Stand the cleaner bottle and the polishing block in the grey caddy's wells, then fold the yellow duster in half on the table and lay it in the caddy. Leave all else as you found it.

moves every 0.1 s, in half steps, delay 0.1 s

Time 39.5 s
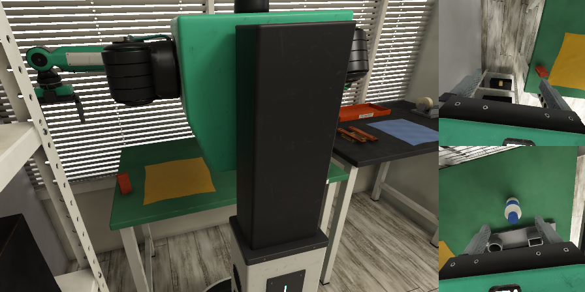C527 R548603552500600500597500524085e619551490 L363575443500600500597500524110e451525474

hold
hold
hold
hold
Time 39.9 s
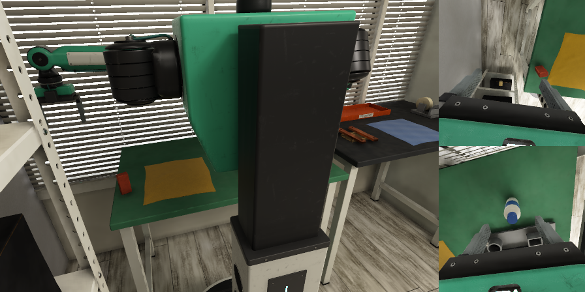C527 R548604553500600500597500524085e618551490 L363575444500600500597500524110e451525474

hold
hold
R501518496500500500485
R499538494
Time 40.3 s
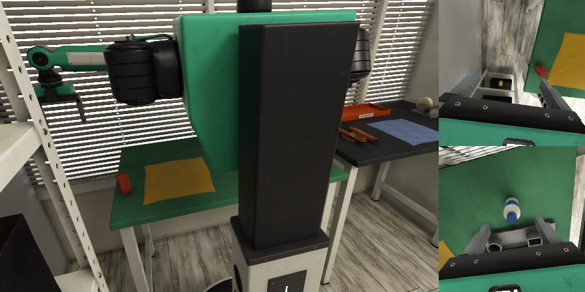C527 R548603552500600500597500524085e618551490 L363575443500600500597500524110e451525474

R500556493
R502568494
R503572495501500498500
R501568496
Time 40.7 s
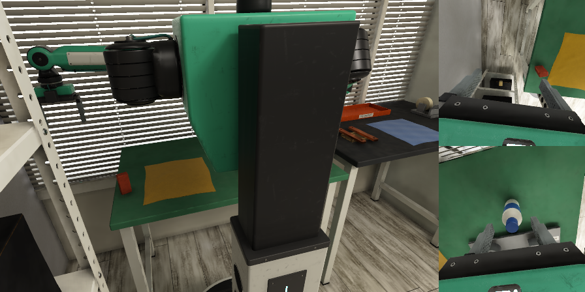C527 R548615552500600500597500524070e618556489 L363575443500600500597500524110e451525474

R500554497
R500538497
R501518498
hold
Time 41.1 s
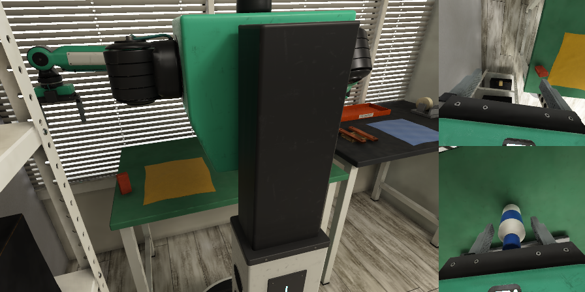C527 R548628552500600500597500524070e616560488 L363575443500600500597500524110e451525474

hold
R500496497500500500460
R500498497500500500460
R498498499500500500460
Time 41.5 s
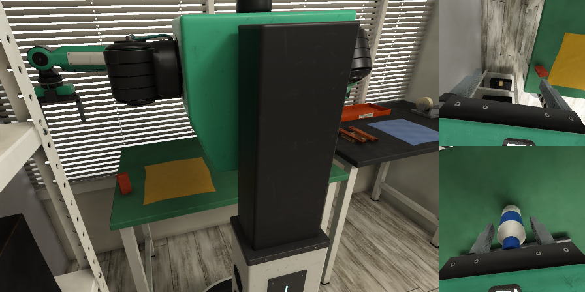C527 R548629552500600500597500524047e616561488 L363575443500600500597500524110e451525474

R501498498500500500490
R501498498502500501490
R501498498502500501490
R500498497500500500500
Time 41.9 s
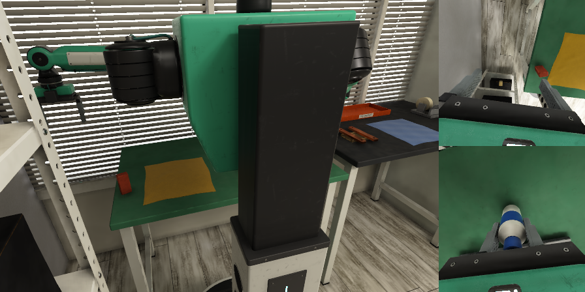C527 R548629552500600500597500524043e616561488 L363575443500600500597500524110e451525474

hold
hold
hold
hold
R501480498
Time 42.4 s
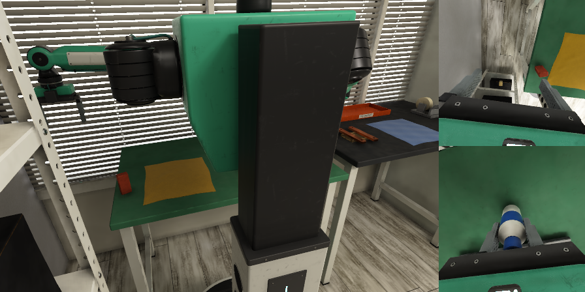C527 R548629552500600500597500524043e616561488 L363575443500600500597500524110e451525474

R500458497
R496430495
R494418484
R485430458
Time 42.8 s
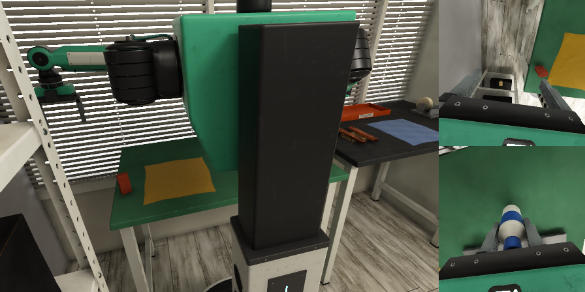C527 R548621551500600500597500524043e617557488 L363575444500600500597500524110e451525474

R474454428
R469476412
R468492407
R466498406
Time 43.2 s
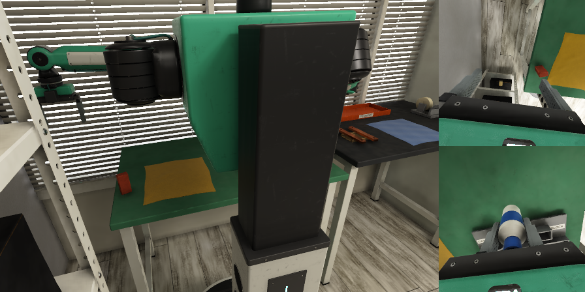C527 R543610538500600501597500524043e622555487 L363575443500600500597500524110e451525474

R467500404e502522490
R469506408
R471510419
R477512438
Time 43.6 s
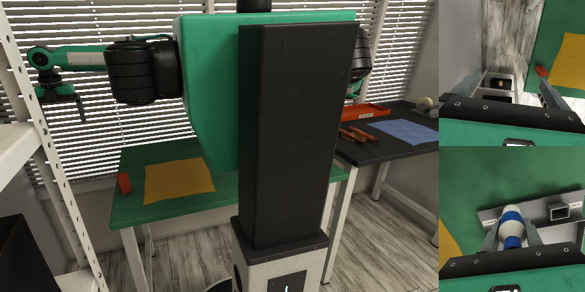C527 R536611516500600501597500524043e624559484 L363575443500600500597500524110e451525474

R485512458
R493506478
R499500492499500502500
hold
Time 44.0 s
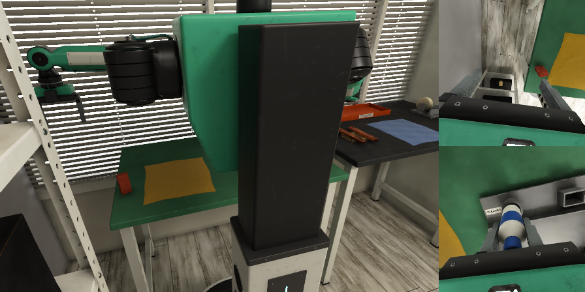C527 R533613508500600500597500524043e623561484 L363575443500600500597500524110e451525474

hold
hold
R501502498
R503506500
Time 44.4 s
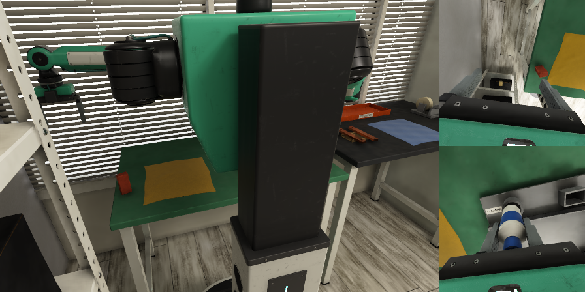C527 R533613508500600500597501524043e623561484 L363575443500600500597500524110e451525474

R503508500
R501508498
R500510497
R500510497
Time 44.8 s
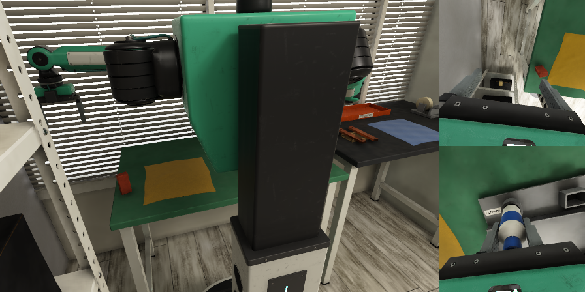C527 R533616508500600500597501524043e624562483 L363575443500600500597500524110e451525474

R500508497
R501508498
R501510498
R501510498
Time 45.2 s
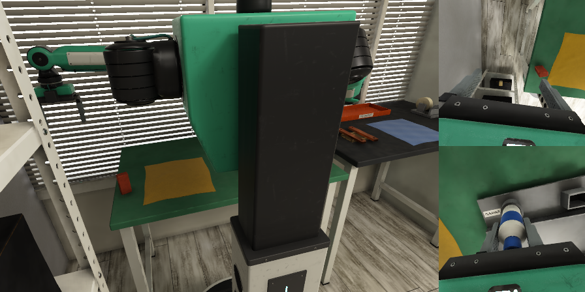C527 R533618508500600500597500524043e624563483 L363575443500600500597500524110e451525474

R500508497
R500508497
R500508497
R500508497
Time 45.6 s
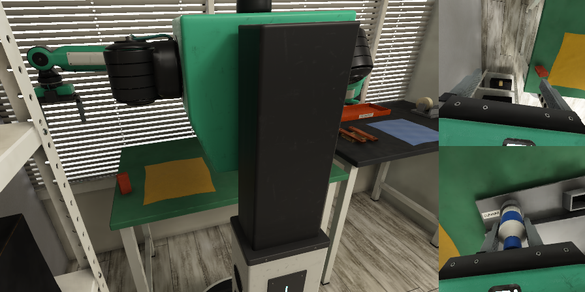C527 R533621508500600500597500524043e623564482 L363575443500600500597500524110e451525474

R500508497
R501508498
R501508498
R501508498
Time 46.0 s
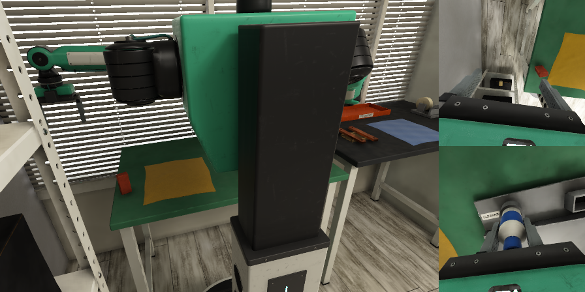C527 R533623508500600500597500524043e623565482 L363575443500600500597500524110e451525474

R500508497
R500510497
R498510499
R500498497
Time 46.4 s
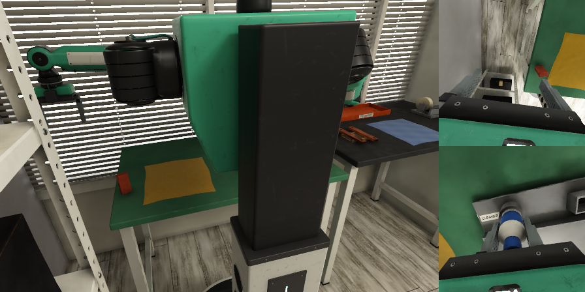C527 R533625508500600500597500524043e623566481 L363575443500600500597500524110e451525474

hold
hold
hold
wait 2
R500498500500500500534
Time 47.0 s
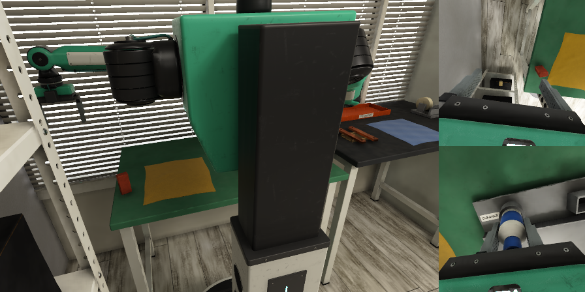C527 R533625508499600500597501524043e623566481 L363575443500600500597500524110e451525474

hold
hold
hold
hold
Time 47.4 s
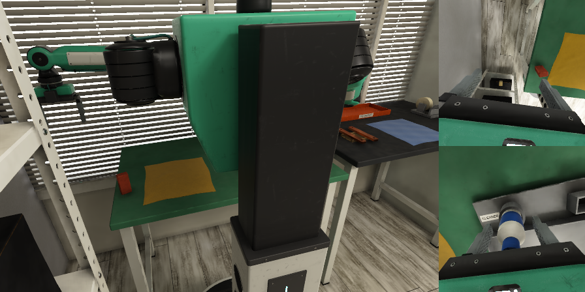C527 R533625508499600500597501524077e623566481 L363575443500600500597500524110e451525474

R500484497
R500466497
R501444498501500498500
R501428498
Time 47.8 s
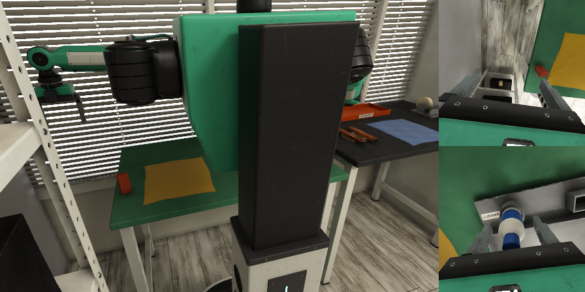C527 R533622508499600500597501524077e623564482 L363575443500600500597500524110e451525474

R500420500
R498420499
R501436498
R501458498
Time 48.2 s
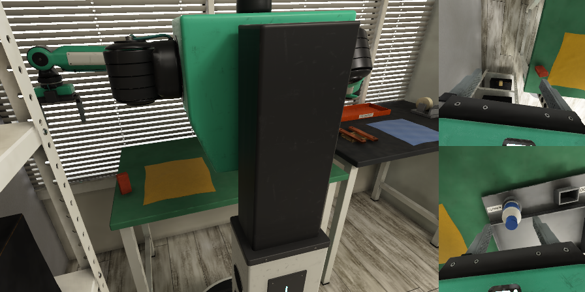C527 R533605509500600500597500524077e623558485 L363575443500600500597500524110e451525474

R501476498
hold
hold
R500500497
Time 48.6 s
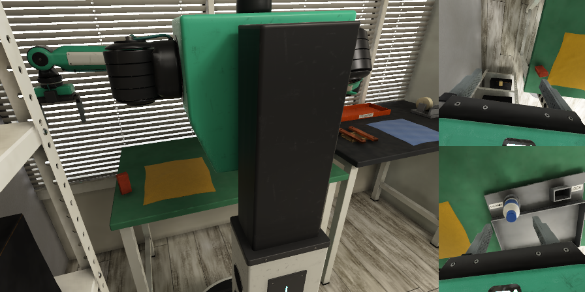C527 R534599509500600500597500524077e624555486 L363575443500600500597500524110e451525474

hold
L498498496497502500500
L487494494488504506500e503504500
L471486489474510513500e512508501
L454474490461516521500e514512500
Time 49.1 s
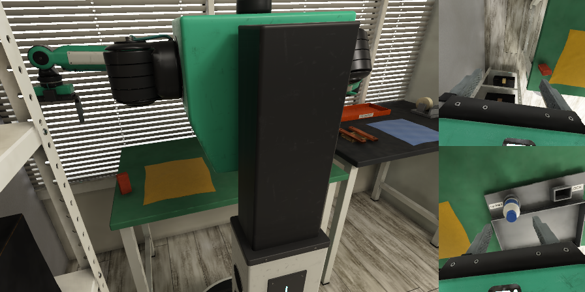C527 R533599508500600500597500524077e623556486 L361574443497600493598505522110e451526474

L436458494449524531500e517518500
L421436506439530538500e520522499
L413410527432538545500e526528498
L409386556429546553500e524532497
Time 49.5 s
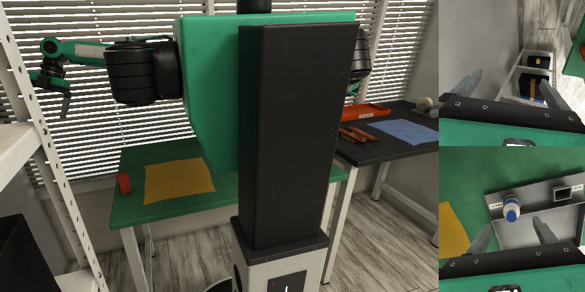C527 R533599508500600500597500524077e623556486 L346563443469585458595531495110e454529474

L418370589431552557500e527530497
L437364622434556556500e527526497
L458370644439556553500e522526496
L482388651446552545500e517524497
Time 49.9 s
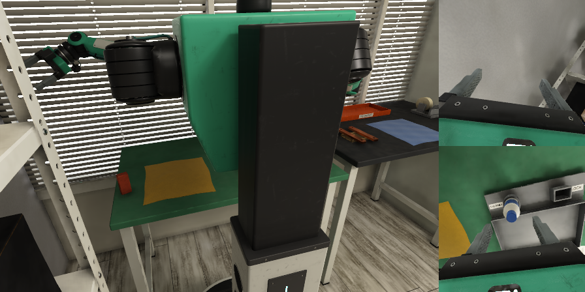C527 R533599508500600500597500524077e623555486 L329535465424537446565547441110e459533473

L499410638455546537500e518522495
L508436611468536529500e509520497
L508462572480524518500e504514498
L505484531
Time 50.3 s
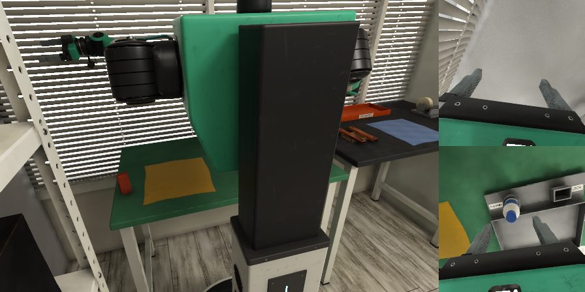C527 R534599509500600500597500524077e623555486 L329517493406503466532537413110e463537473

hold
hold
hold
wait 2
L495498494499500502500
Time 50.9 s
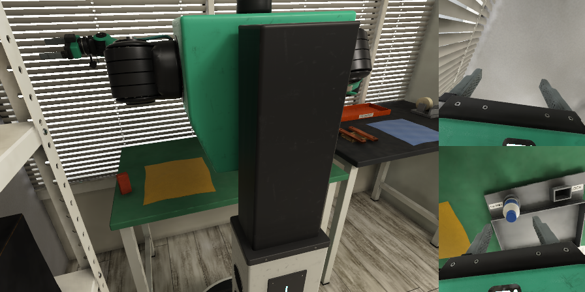C527 R534599508500600500597500524077e623555486 L330516495405501469529535411110e464538473

L485496487497502505500
L472492478494502508500
L461488468492502511500e465534495
L451484461487504515500e457544492
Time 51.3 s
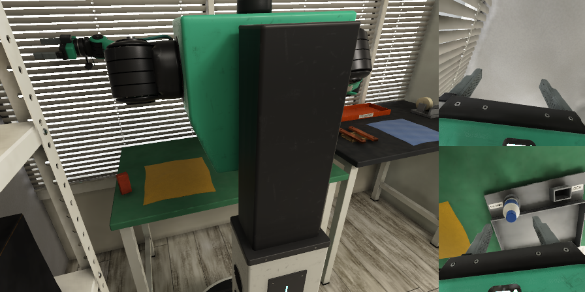C527 R534599508500600500597500524077e623555486 L325515492405495470527534410110e462540472

L446478452483506520500e450554487
L445468447478506524500e442564482
L446456448473508528500e433572473
L452448450468510531500e428580464
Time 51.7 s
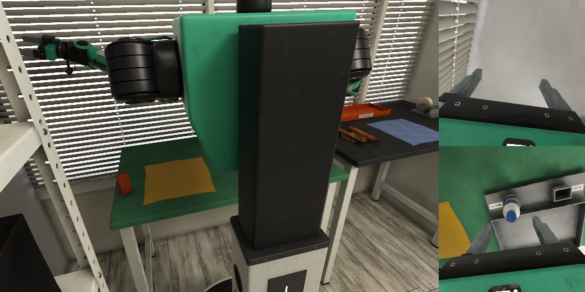C527 R533599508500600500597500524077e623555486 L312508481406473478517521404110e448555468

L464438453463512535500e423586453
L481432465456516538500e419590441
L501428484450518541500
L524432504443520543500
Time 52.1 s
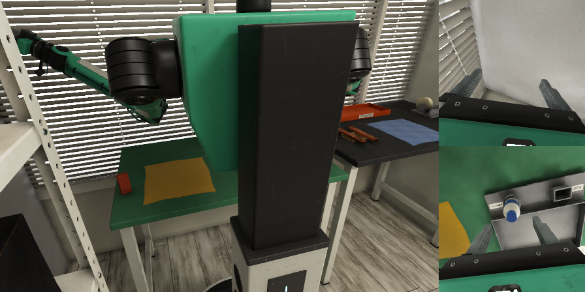C527 R533599508500600500597500524077e623555486 L308494474417445502504491401110e432572457

L548442526436522546500
L572462550428526547500e408582387
L594490571421528547500
L619524585418530548500
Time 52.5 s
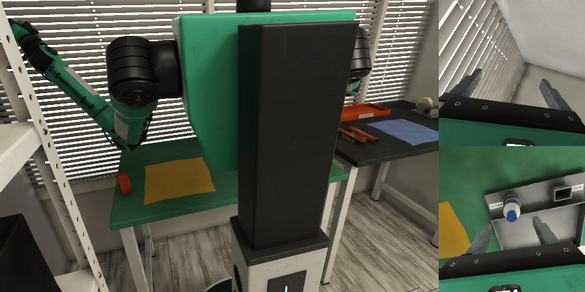C527 R533599508500600500597500524077e623555486 L320486483439433542498447415110e418586441

L636564592412532549500
L646608587406534547500
L649648573404534543500
L649684548404536543500
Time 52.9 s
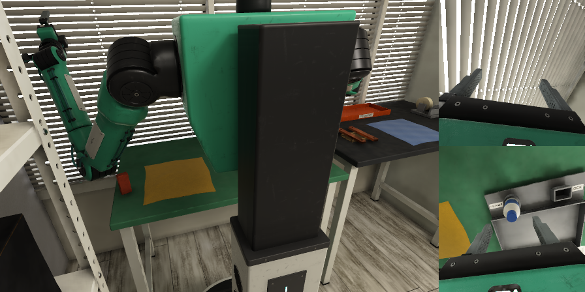C527 R533599508500600500597500524077e623555486 L353508504477473593513404475110e397596405

L645708516403538542500
L633722478403538537500
L619726441406538534500
L605716410409536532500
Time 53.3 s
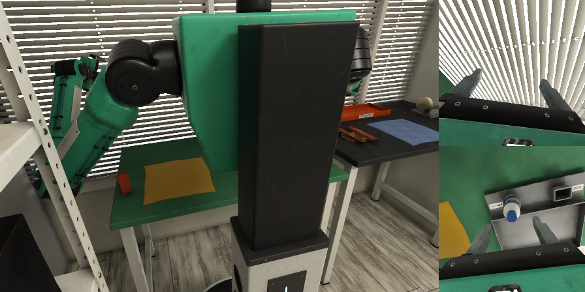C527 R533599508500600500597500524077e623555486 L379550504500532595538412530110e387594384

L588698384412536529500
L572674365417534525500
L555646355424532522500
L543616354431530518500
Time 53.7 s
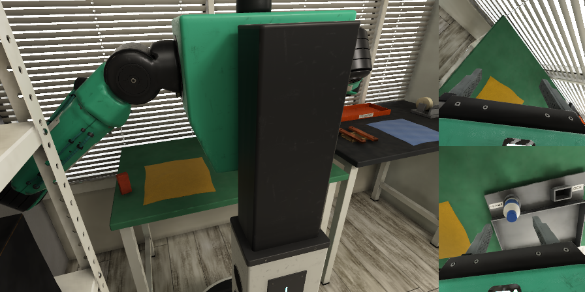C527 R533599508500600500597500524077e623555486 L397592478507583556564454561110e378584364

L531590361440526516500
L523566377448522512500
L516546397457518509500
L511530418467514509500
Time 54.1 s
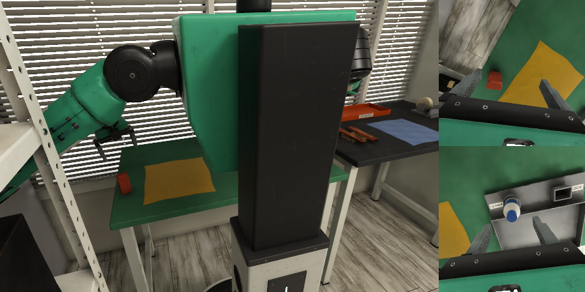C527 R533599508500600500597500524077e623555486 L403612447502599512580491559110e372571353

L507518441477510506500
L503508468486506502500
L502502487
hold
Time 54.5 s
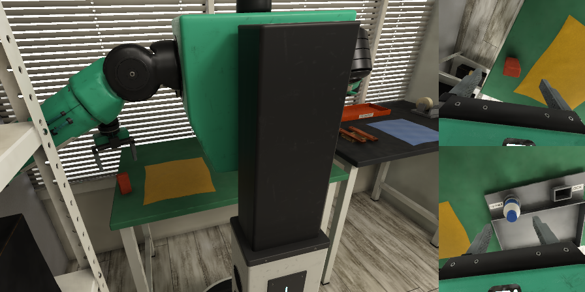C527 R533599508500600500597500524077e623555486 L404615438500600500583500555110e370568352

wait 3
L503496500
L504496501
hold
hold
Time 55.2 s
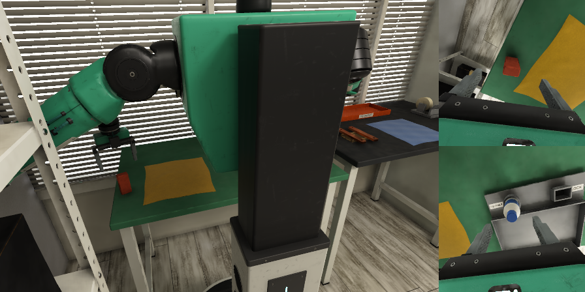C527 R533599508500600500597500524077e623555486 L404614439500600500583500555110e370568352

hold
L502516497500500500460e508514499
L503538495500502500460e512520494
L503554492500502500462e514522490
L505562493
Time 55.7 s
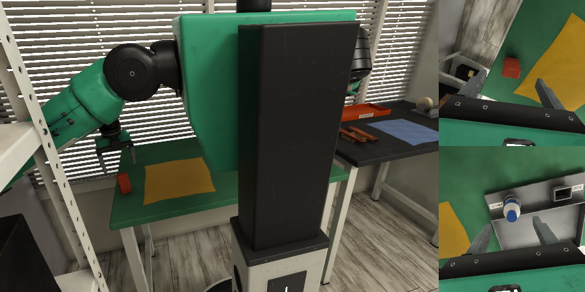C527 R533599508500600500597500524077e623555486 L404618438500600500584500555083e372570352

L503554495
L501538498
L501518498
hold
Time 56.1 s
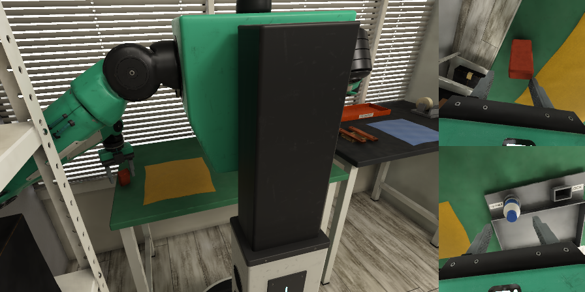C527 R533599508500600500597500524077e623555486 L405630438500600500584500555066e375574350

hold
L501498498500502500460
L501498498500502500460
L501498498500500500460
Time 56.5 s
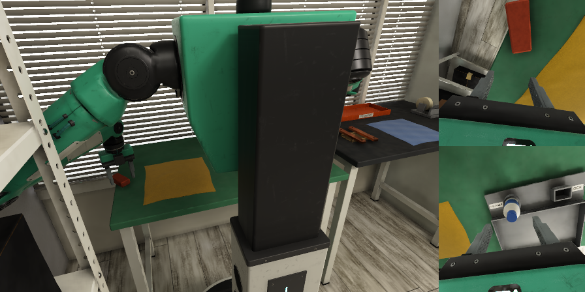C527 R533599508500600500597500524077e623555486 L405631438500600500584500554065e375574350

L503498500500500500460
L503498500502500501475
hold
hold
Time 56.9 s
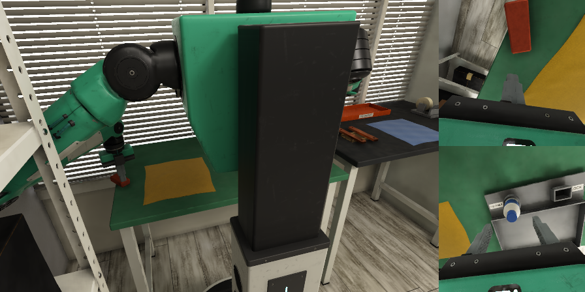C527 R533599508500600500597500524077e623555486 L405631438500600500584500554000e375575350

hold
L496500502493498495540
L491500506487498494540
L485500514481496489540
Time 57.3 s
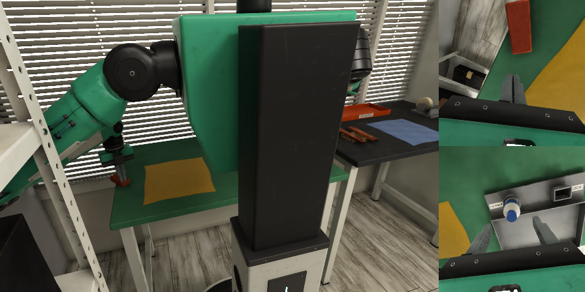C527 R533599508500600500597500524077e623555486 L404631438502600497584500555013e375575351

L482502519477496484540
L481504521474496482527
L480502522474494482500e499512565
L480500522474494482500e492498568
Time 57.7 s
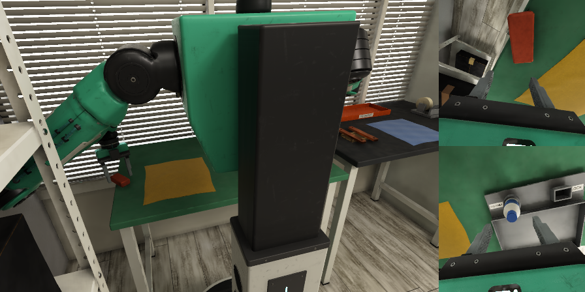C527 R533599508500600500597500524077e623555486 L399632443516596477581500558068e375580364

L477500523474496482500e492494568
L476500524475494480500e495494570
L475500529475492480500e498494572
L474502531475492480500e503496576
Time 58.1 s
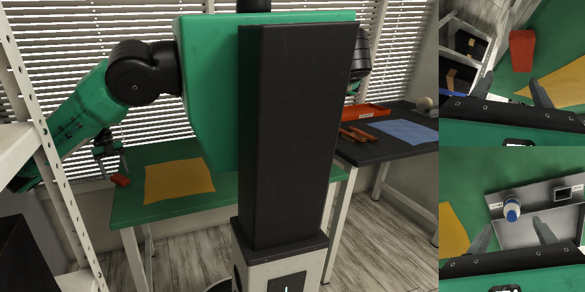C527 R533599508500600500597500524077e623555486 L394633448530587461579500561068e374578375

L473502532475490480500e505494577
L469500534477488481500e506488579
L468500539478486482500e505478587
L466502542483484483500e504470588
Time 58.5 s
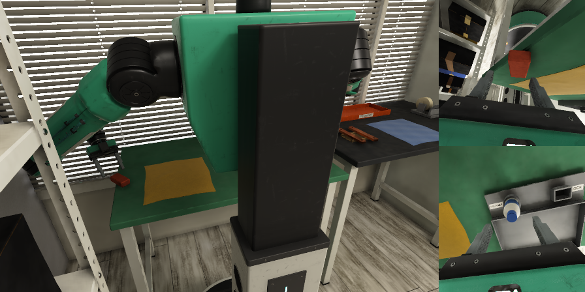C527 R533599508500600500597500524077e623555486 L386634457549570448572500569068e374575396

L466502542486482485500e507466588
L472502534490484490500e513474572
L481500523496490495500e513484551
L491498509498494499500e508492527
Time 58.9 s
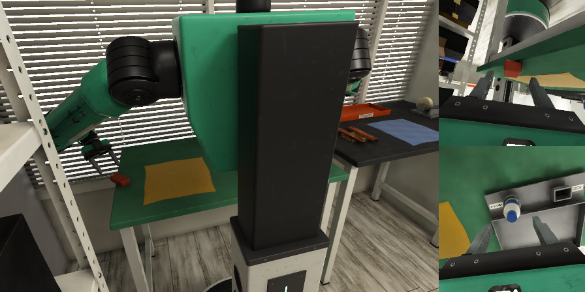C527 R533599509500600500597500524077e623555486 L380635465560561449565500576068e376570408

hold
hold
hold
L514508488502498501500e495500489
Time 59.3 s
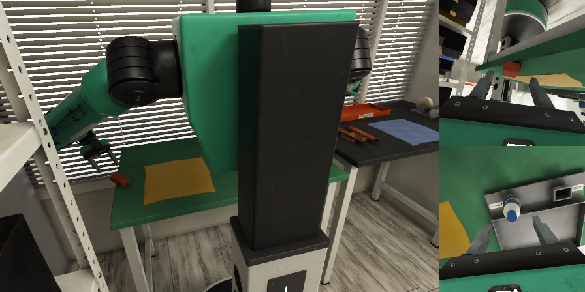C527 R533599508500600500597500524077e623555486 L379634465561561450563500577068e376569411

L527520475502496501500e487498474
L533526470502496501500e489504470
L533526474e496510475
L530524477
